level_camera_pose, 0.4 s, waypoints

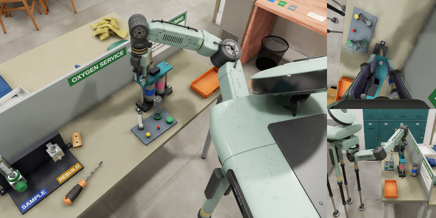R -75 766 789, 0 100 0, -90 0 44, 27. Base. Camera 961, 2 78 63, 100 -3 0
R481691447500600500410500544027 B500500500

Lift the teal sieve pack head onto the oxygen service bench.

R489684455500600500420500561046
